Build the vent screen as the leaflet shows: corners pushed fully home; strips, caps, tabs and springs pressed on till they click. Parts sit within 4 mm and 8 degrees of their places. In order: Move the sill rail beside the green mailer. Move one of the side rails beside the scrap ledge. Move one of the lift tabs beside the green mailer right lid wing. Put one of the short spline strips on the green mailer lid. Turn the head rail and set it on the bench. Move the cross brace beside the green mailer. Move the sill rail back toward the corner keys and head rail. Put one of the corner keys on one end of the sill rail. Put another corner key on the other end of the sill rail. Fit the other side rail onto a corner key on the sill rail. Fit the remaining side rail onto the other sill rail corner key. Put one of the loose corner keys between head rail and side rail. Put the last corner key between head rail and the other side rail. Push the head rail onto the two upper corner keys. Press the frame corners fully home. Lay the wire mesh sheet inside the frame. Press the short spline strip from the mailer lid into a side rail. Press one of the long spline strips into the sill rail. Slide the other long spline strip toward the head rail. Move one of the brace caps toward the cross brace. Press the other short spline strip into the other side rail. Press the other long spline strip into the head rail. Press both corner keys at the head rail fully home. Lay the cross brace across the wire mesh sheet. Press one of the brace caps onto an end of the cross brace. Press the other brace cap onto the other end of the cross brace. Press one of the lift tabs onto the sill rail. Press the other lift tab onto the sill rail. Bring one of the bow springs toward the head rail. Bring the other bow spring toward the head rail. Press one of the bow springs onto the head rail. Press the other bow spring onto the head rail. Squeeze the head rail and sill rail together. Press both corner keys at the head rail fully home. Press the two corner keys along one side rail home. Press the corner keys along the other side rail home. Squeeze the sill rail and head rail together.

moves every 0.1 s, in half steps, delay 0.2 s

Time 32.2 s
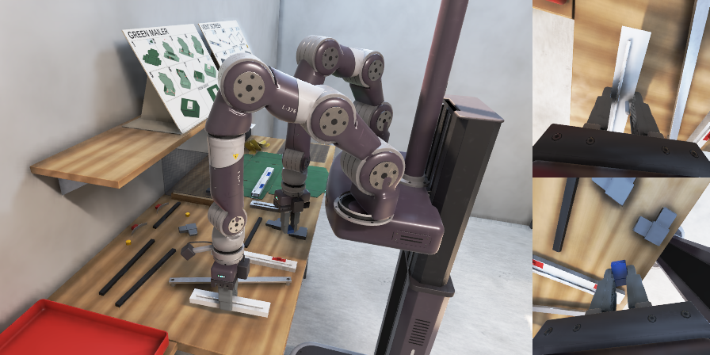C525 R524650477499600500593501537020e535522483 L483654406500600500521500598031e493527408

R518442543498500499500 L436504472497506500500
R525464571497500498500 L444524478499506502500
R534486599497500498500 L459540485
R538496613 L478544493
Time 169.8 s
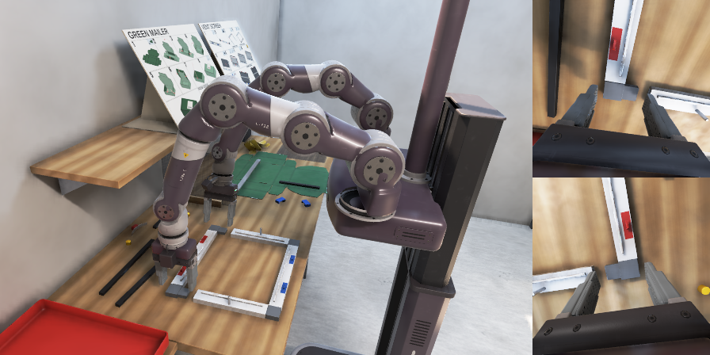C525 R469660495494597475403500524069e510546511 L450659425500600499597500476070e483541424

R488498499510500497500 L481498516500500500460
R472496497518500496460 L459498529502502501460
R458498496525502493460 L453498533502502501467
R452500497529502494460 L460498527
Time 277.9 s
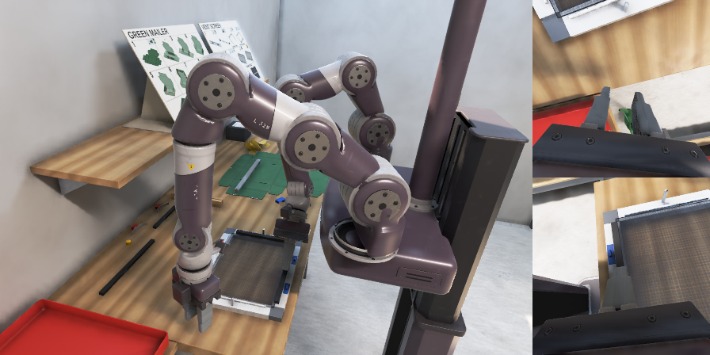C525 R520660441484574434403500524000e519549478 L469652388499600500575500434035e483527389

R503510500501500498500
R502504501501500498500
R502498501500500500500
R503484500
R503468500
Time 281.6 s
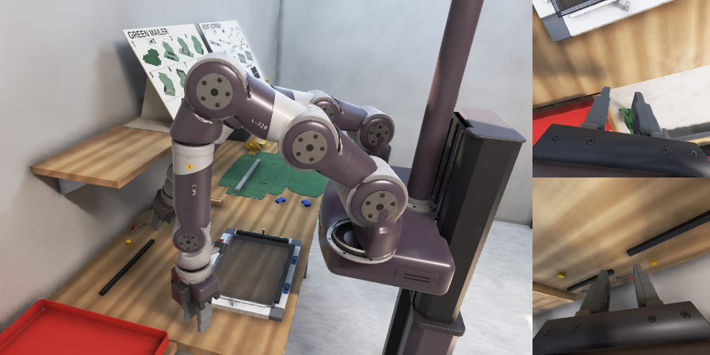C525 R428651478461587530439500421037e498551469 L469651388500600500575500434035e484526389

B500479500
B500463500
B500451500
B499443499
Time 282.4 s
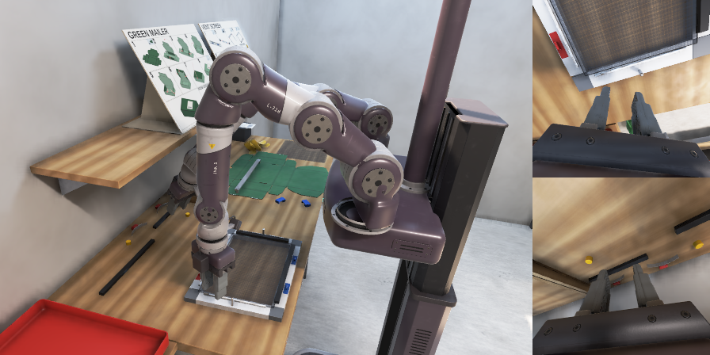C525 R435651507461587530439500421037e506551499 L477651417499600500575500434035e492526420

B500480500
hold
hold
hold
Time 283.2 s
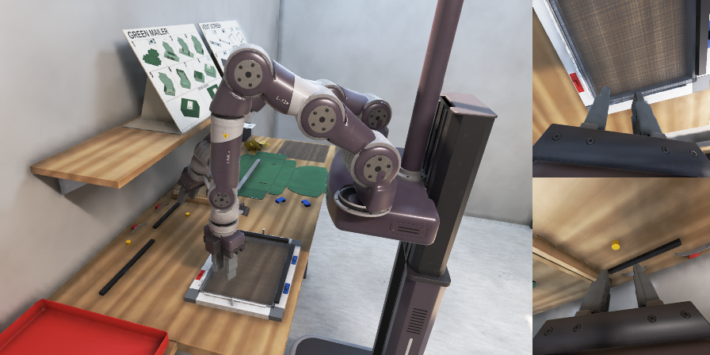C525 R438651518461587530439501421037e508551509 L479652428500600500575500434035e494526429

hold
hold
hold
R503512502 L476498509498510509515
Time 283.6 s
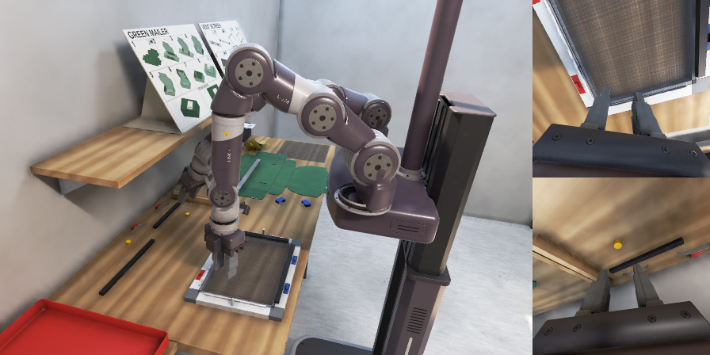C525 R438651518461587530439500421037e508551509 L479652428500600500575500434035e494526429

R504526501 L450498518495522516500
R504528501e496522499 L433500523495530521500e505514524
R503520500e496518499 L428500524493532522500
R504512501500498503500e497512500 L423498523491534526500
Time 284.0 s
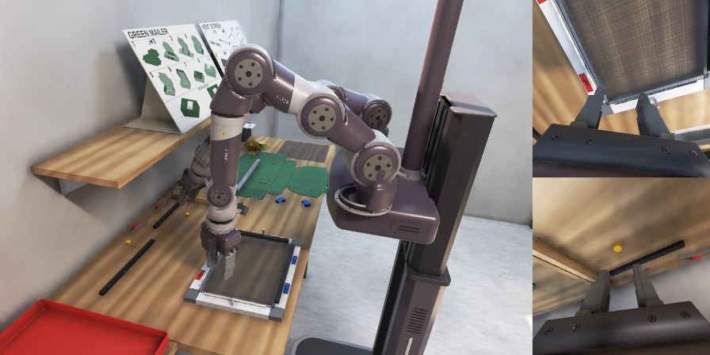C525 R438655518461587530439500421037e507554508 L473652430493600499568504427050e494528432

L413496527491538528500
R504500501 L405498531492542531500
L395498534491546533500
L393498533489546534500
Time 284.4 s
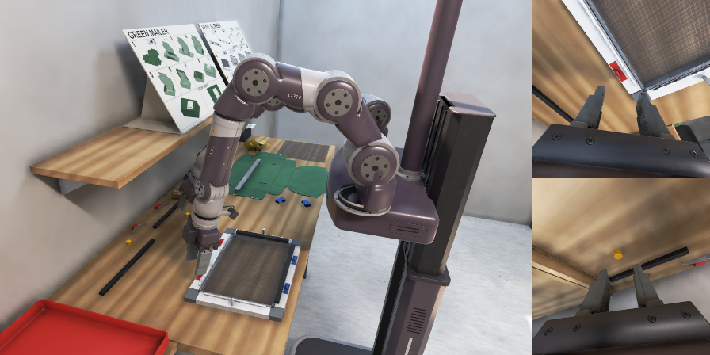C525 R438657518460586530440500420037e507555508 L455652435474596497546510412050e500535435

L395496534491546536500
L397494536492546534500
L397494536492546534500
L399496535491544533500
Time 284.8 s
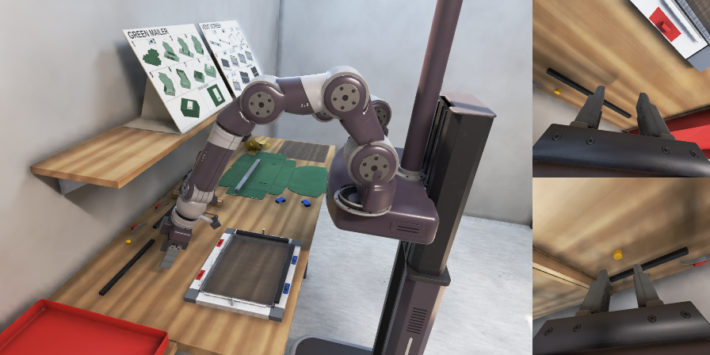C525 R438657518460587530440500420037e507555508 L433652442452588503513510401050e502547437

L412498532492540531500
L425502527493534527500
L449512519496524519500
L470518513498514513500
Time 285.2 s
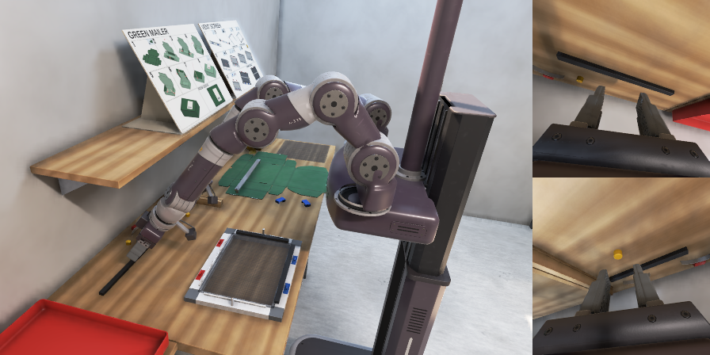C525 R438657518460587530440500420037e507555508 L411652450436575516479503402050e498560436

L489514504
hold
L503500500500500500500
L504498501
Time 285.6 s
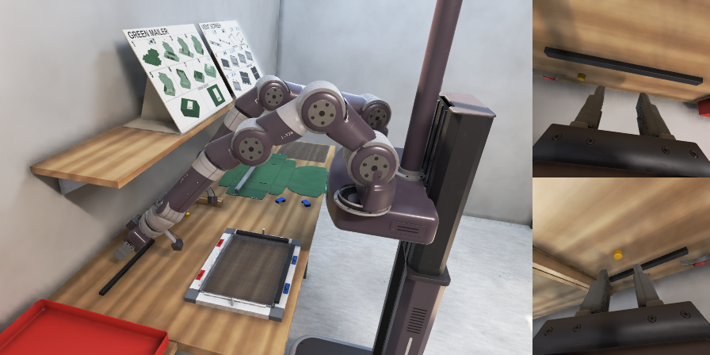C525 R438657518460587530440500420037e507555508 L407654451433572519473500404050e497567436

hold
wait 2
R503498502 L503498502
R503496502 L502496504
hold
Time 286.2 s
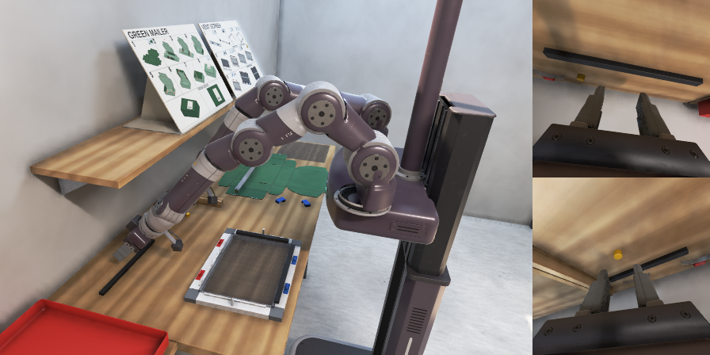C525 R438657518460587530440500420037e507555508 L407654451433572519473500404050e497566436

hold
hold
L498516499500502500500
L495534496
L495542496500502500500
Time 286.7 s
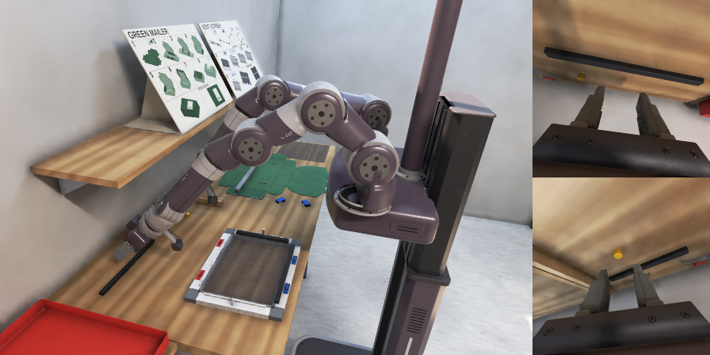C525 R438657518460587530440500420037e507555508 L406654452433572519473500404050e496567436

L495534496499502502500
L498524499
L503514500
hold
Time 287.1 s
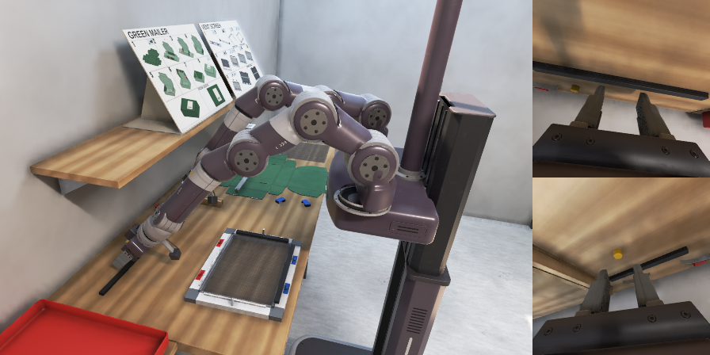C525 R438657518460587530440500420037e507555508 L405663451434572520471500404050e495575435

hold
hold
L500490503
L499484502
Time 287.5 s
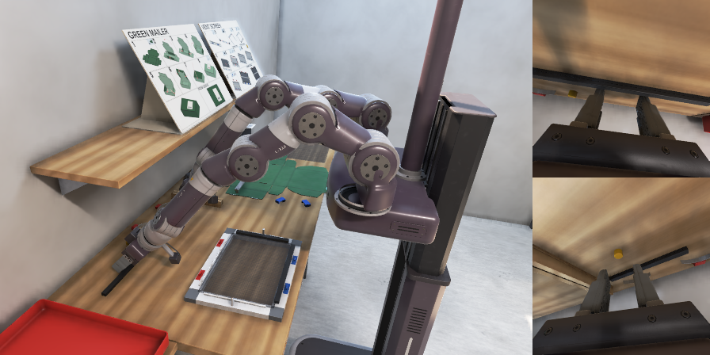C525 R438657518460587530440500420037e507555508 L405664451433572520471500404050e495576435

L502488501
L507500500
L520502497
L533500492
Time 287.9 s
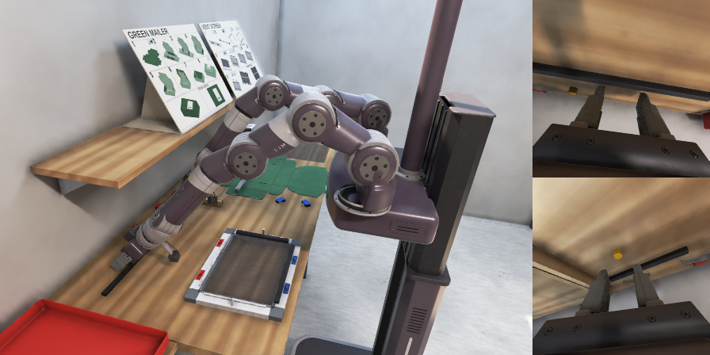C525 R438657518460587530440500420037e507555508 L405663451433572520471500404050e495574435

L548498488
L558498486
L562498484
L563498485
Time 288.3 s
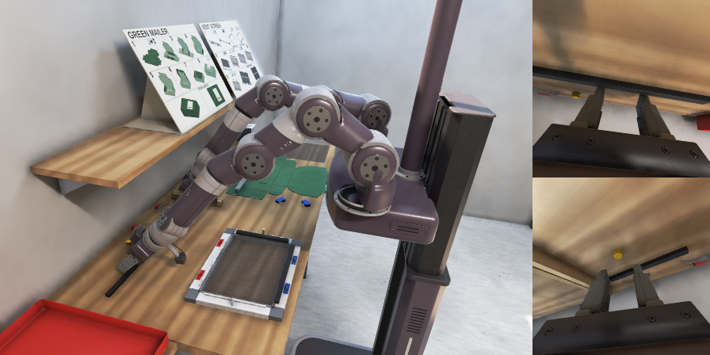C525 R438657518460587530440500420037e507555508 L412663449433572520471500404050e502573434

L561498485
Re500502500 L561500485e536484492
Re500502500 L562500484e524474491
Re500502500 L561500485e512466491
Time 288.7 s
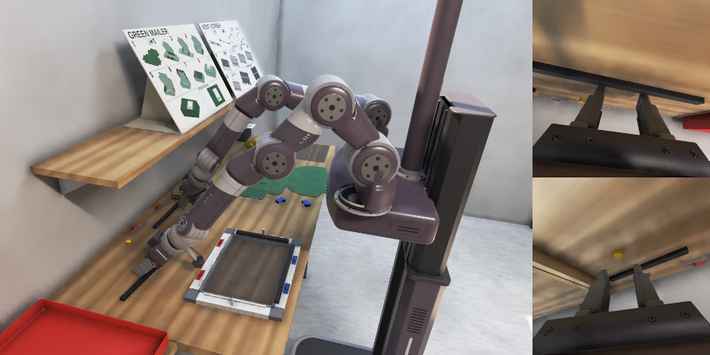C525 R438657518460587530440500420037e507555508 L424663445433572520471500404050e512571432

Re500502500 L558500486e502464491
Re500502500 L550498487e499470492
L539498491e499478494
Re499500502 L526496495e496484495
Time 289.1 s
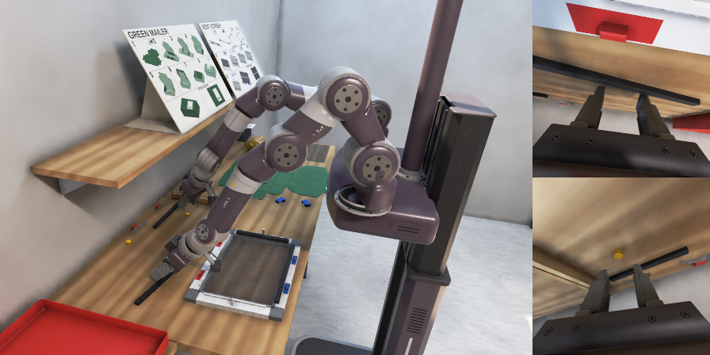C525 R438657518460587530440500420037e507555508 L436663442433572520471500404050e514564430

Re500502500 L511482498e491476498
Re501504498 L496468502e487468500
Re500502500 L491458506e486462502
Re499502502 L495462504e489464502
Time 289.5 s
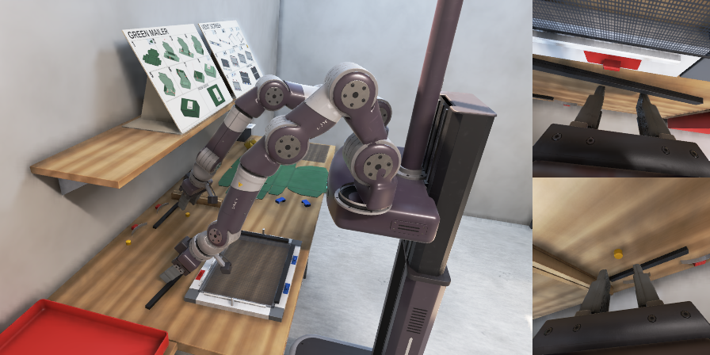C525 R438657518460587530440500420037e507555508 L440661440433572520471500404050e513559430

L499476502
L502490501
hold
hold
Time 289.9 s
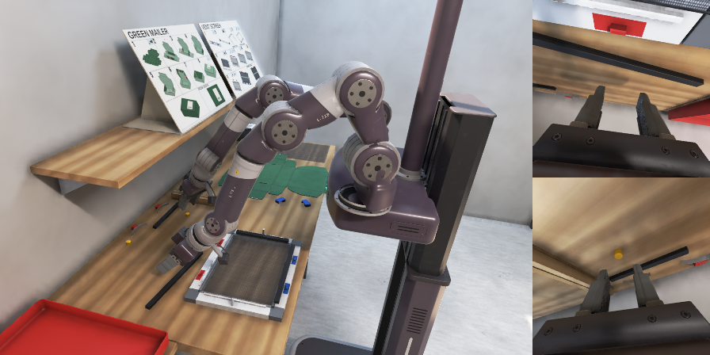C525 R438657518460587530440500420037e507555508 L439655441434572520471500404050e512554430

R500516503
R498534506
R500542507
R499534504
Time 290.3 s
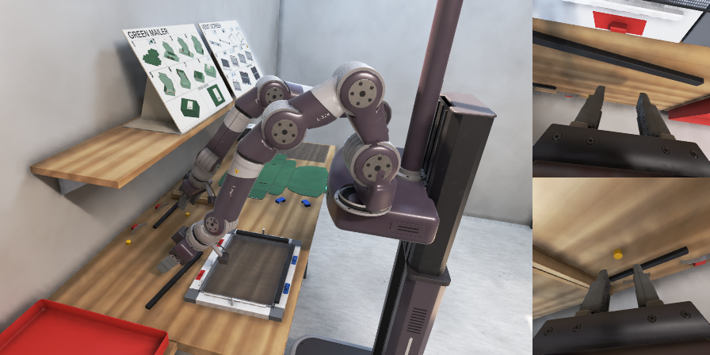C525 R438660518460587530440500420037e507558508 L439655441434572520471500404050e512554430

R500524503
R503514502
R504506501
hold
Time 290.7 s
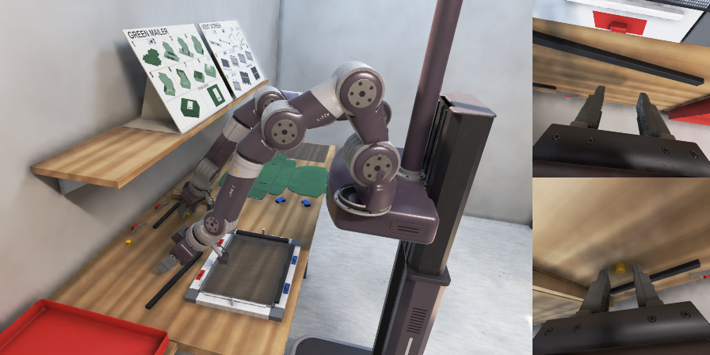C525 R437666519460587530440500420037e506564509 L439655441434572520471500404050e512554430

hold
R502496501
R502494501498502499463
hold
R503496502500500500500
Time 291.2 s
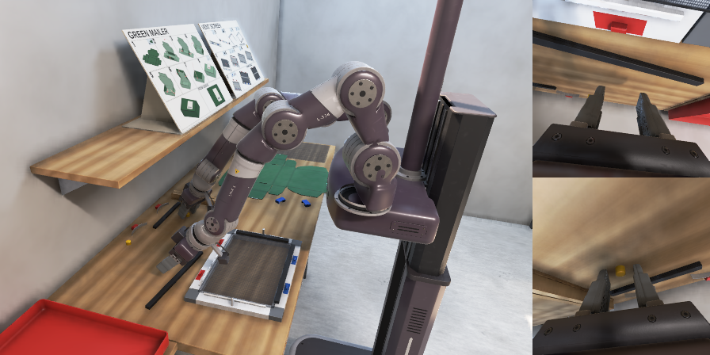C525 R437666519460587530440500420037e506564509 L439655441434572520471500404050e512554430

R503496502
hold
hold
hold
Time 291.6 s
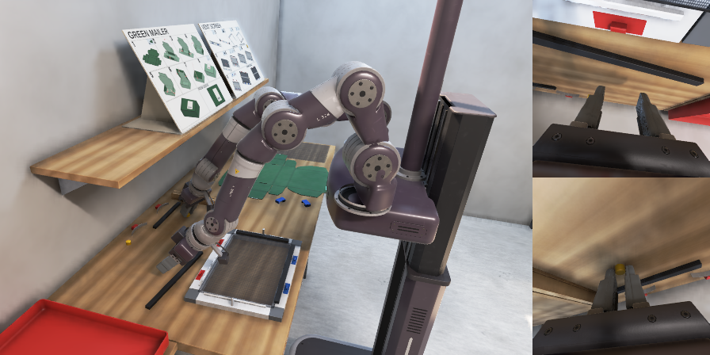C525 R437666519460587530439500421013e506563509 L439655441434572520471500404050e512554430

hold
R504468501 L501480518502502497500
R509436502498500499500 L503466540503504492500
R529422504488496496500 L504472575503506485500
R555432506477492491500 L506486604503506480500
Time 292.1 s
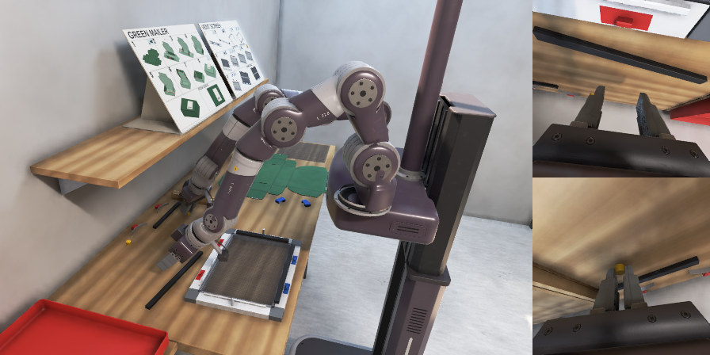C525 R438660519460587530440500420013e507558509 L439652444436573522470502405050e512551431

R576458509469490485500 L504496615501506478500
R583484509466488485500 L502498611499506482500
R577498510474492491500 L502500588500504487500
R564498510484496498500 L503500567498500493500
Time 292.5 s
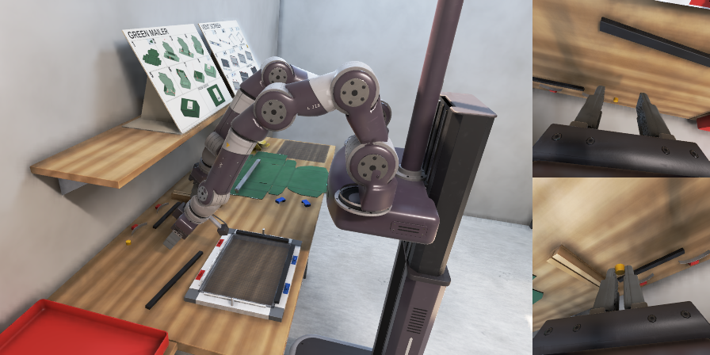C525 R451651520466594510445489417013e511540517 L439651466447581524467507406050e507546443

R558498508490498503500 L503500550498500496500
R555498506492500504500 L503498547498500496500
R556500504493500502500 L501498546
R552500506499502504500 L500500544497500500500
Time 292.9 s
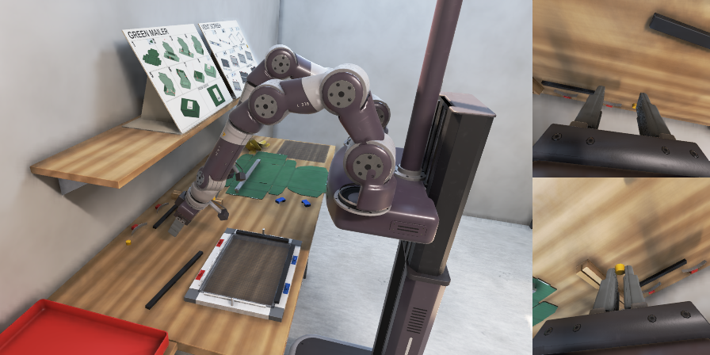C525 R462651522466594500447481418013e514534522 L439651478451584523467507406050e506547451

R550500507506504505500 L500500540497498500500
R550500507509504504500 L501498538497498500500
R546500509509504502500 L501498538497498500500
R542500511508504503500 L501498538
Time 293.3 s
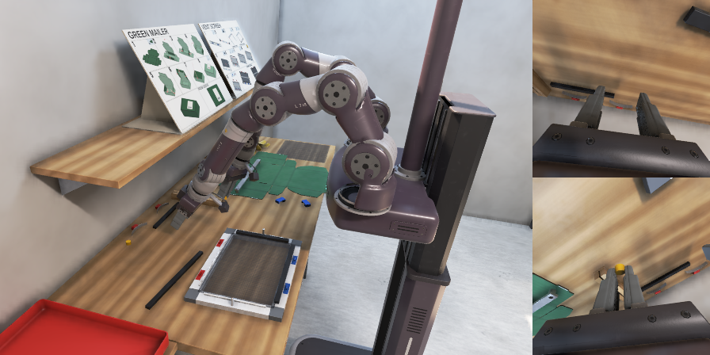C525 R472651523463593502446480418013e519532522 L438651487451585521468505405050e508550456

R546500512510504503500 L498498546498498503500
R565502516522506504500 L497500572497496508500
R576508521532510504500 L491502596497494510500
R568528523533510502500 L469510596499494512500
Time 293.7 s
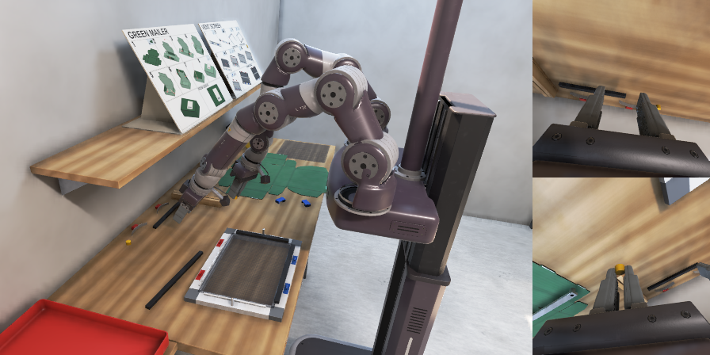C525 R482651526461591512444486419013e521530519 L438651498449584518470502405050e511557461

R547546517526508502500 L443518580500496510500
R524554508 L424518556
R507548500504502501500 L419510535
R504528498 L433502520
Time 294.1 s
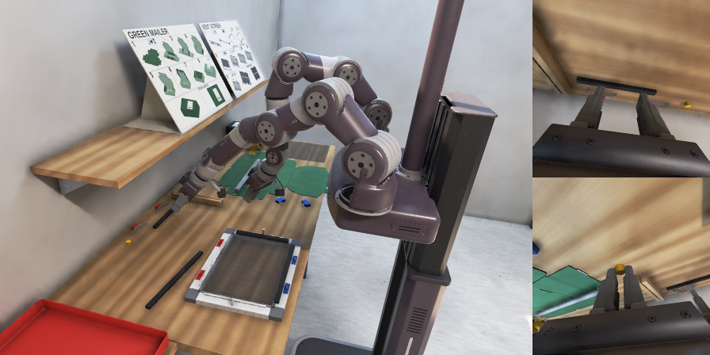C525 R492659530460587530439499421013e517539512 L428654515444581515473500404050e507571471

Re522514501 L452496512
R502498497 L476494505
hold
R501498498 L500498497500500503500
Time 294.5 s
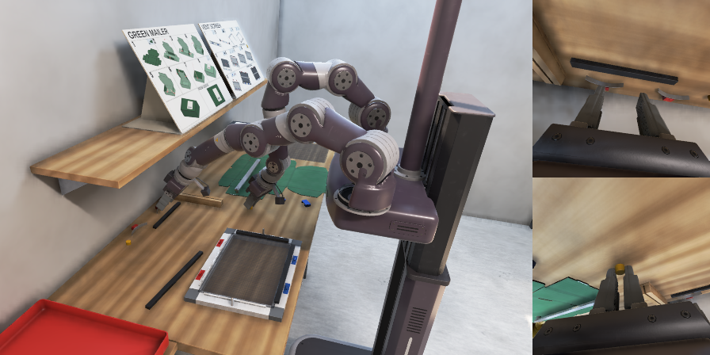C525 R492662529461587530439500421013e516543512 L417655519444581516473500404050e501578474

hold
L501498498
hold
hold
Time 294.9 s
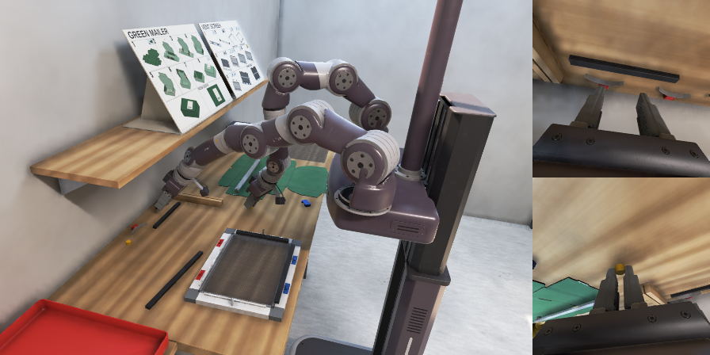C525 R492662529461587530439500421013e516543512 L417655519443581516473500404050e501578473

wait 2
L502498497
hold
R501500498
hold
R500498500
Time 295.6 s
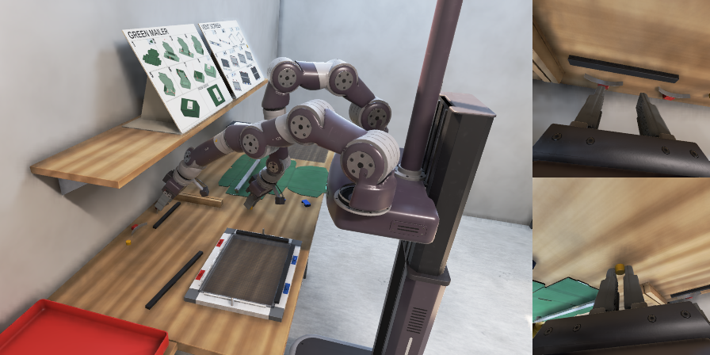C525 R492663529461587530439500421013e516543511 L417655518443581516473500404050e501578473

hold
hold
Re526504502
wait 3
R501504498
R501508498
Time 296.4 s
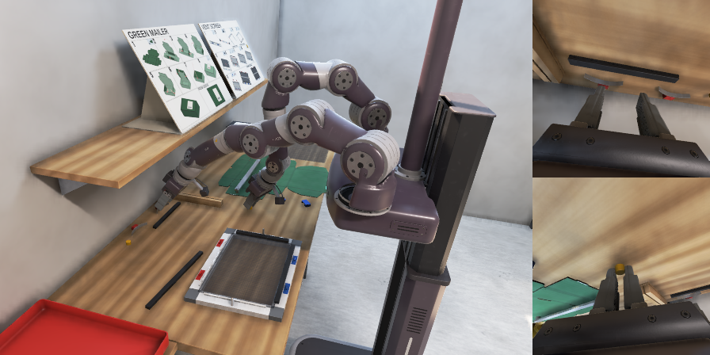C525 R492663529461587530439500421013e516543512 L417655518443581516473500404050e501578473

R503510500
R503510500
R503510500
R503508500502500501500
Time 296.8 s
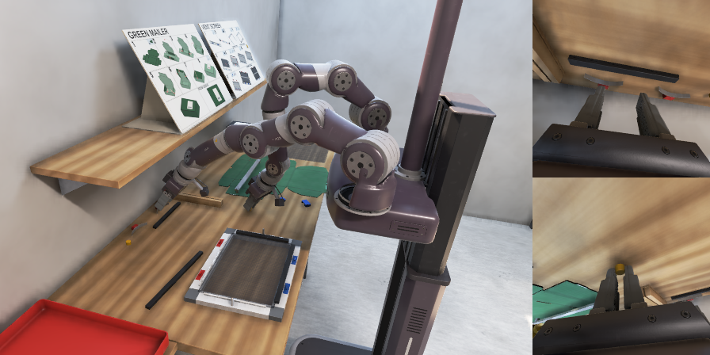C525 R492665529461587530439500421013e515545511 L417655518443581516473500404050e501578473

hold
hold
R501500498
R501504498
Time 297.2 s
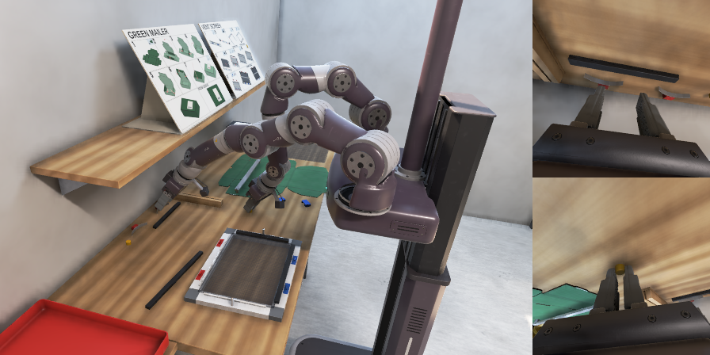C525 R492666529460586531439500421013e515546511 L417655518443581516473500404050e501578473

R503498500
hold
R500498500
hold
hold
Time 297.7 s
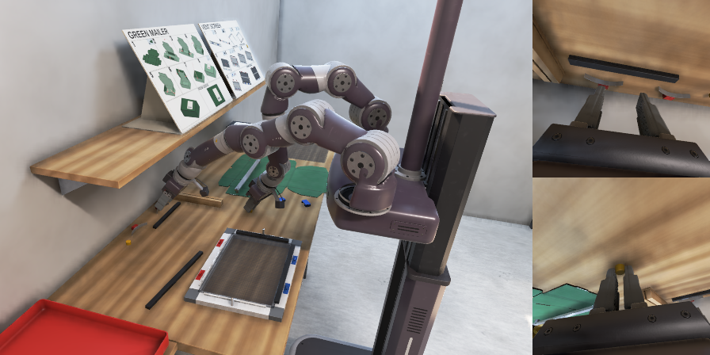C525 R492666529460587530439500421013e515546511 L417655518443581516473500404050e501578473

hold
R503498500500500500514
hold
hold
R501488498
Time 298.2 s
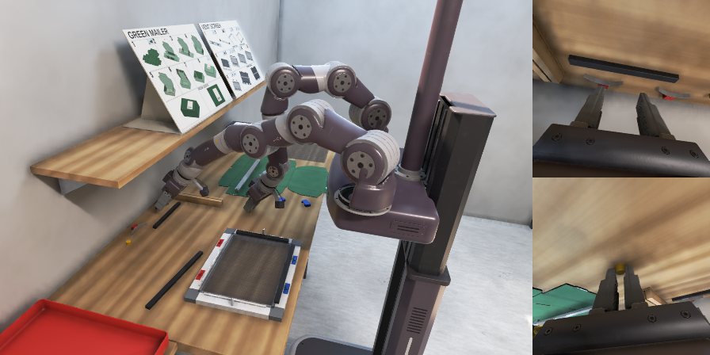C525 R492666529460587530439500421027e515546511 L417655518443581516473500404050e501578473

R501476498
R501470498
R503472500
R503480500
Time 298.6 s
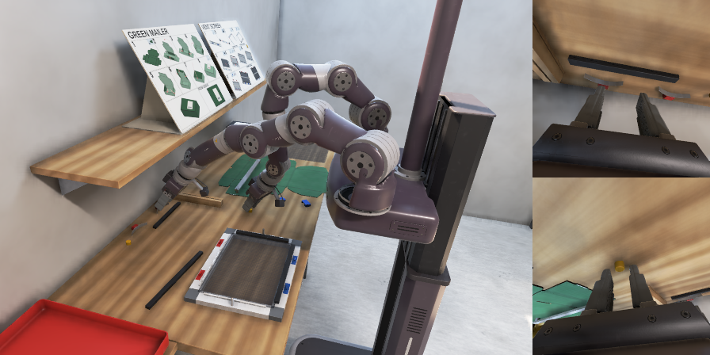C525 R492663529460587530439500421027e516543511 L417655518443581516473500404050e501578473

hold
hold
L498516499
L494532498
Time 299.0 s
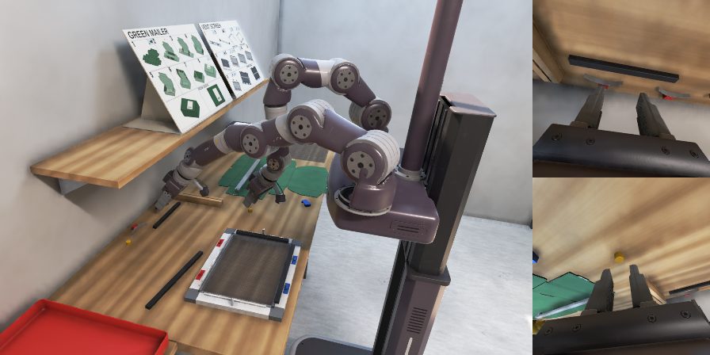C525 R492660529460587530439500421027e517540511 L417655518443581516473500404050e501578473

L494542498
L496536499
L500526497e494522501
Re500502500 L501514498e493506502
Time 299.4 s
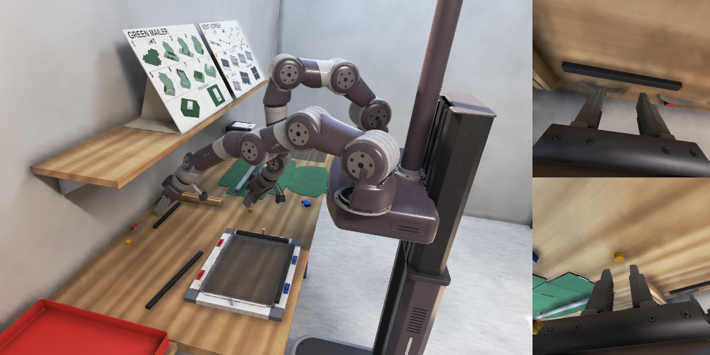C525 R492660529460587530439500421027e517540511 L415662518443581516473500404050e500586473

L504506498e497502500
hold
hold
hold
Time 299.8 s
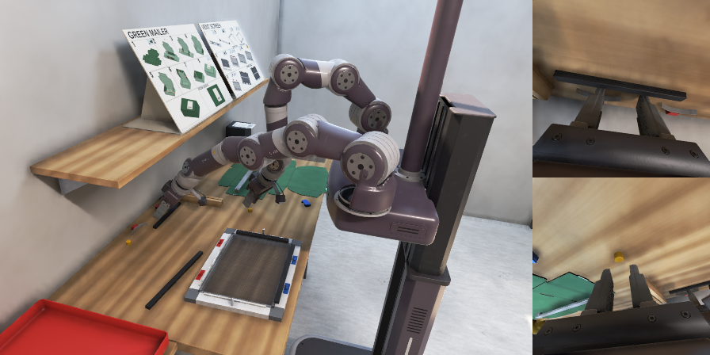C525 R492660529460587530439500421027e517540511 L415664518443581516473500404050e499587474

L500492500
L500484500
L500488500
L507500498
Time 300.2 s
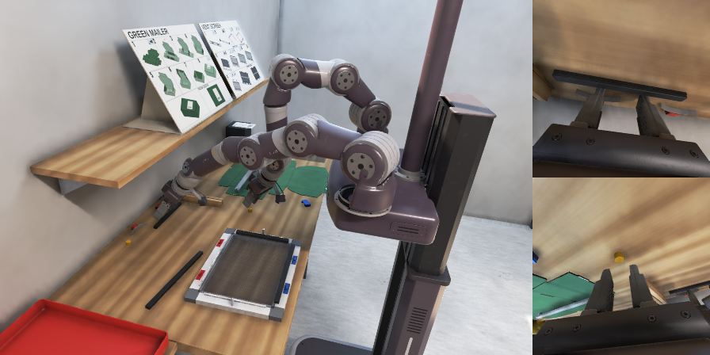C525 R492660529460587530439500421027e517540511 L414663518443581516473500404050e499586474

L519504494
L532500491
L542498486
L551496485
